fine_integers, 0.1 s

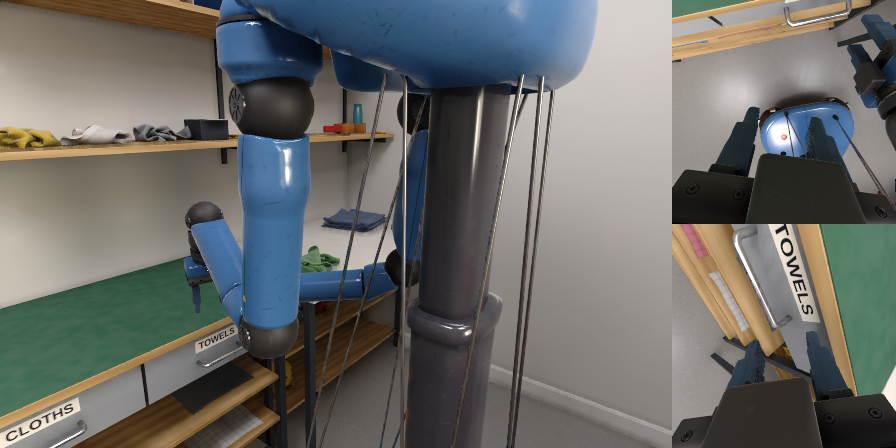R 516 -47 789, 68 0 -74, 73 -17 67, 45. L 438 121 952, 18 -9 -98, -35 -94 3, 50. Base. Camera -368 606 1383, 63 -74 -25, -76 -65 1
51550,-4718,78944,19539,16477,7598,4516,43824,12087,95223,30189,-5377,2947,5015,0,0,0

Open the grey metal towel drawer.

51283,-2922,76218,17970,17518,7381,4516,43834,12090,95216,30187,-5376,2945,5015,-4,-8,1
